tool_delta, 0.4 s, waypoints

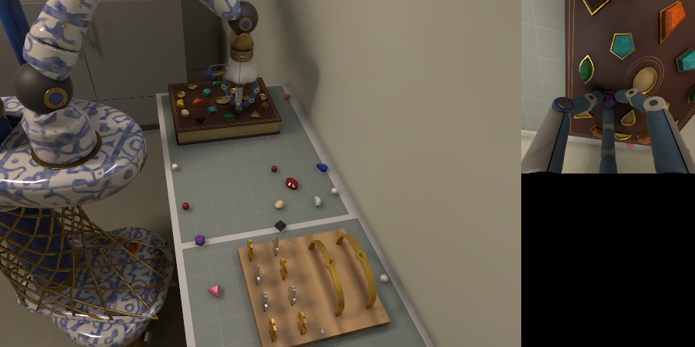R -14 640 896, 0 100 0, 6 0 100, 22, tips 0 -17 147, 18 10 147, -15 9 147. Base. Camera 711, 5 72 70, 100 -7 0

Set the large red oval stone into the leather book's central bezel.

R480471478500500504530t500484500i513508500m487508500 B500500500
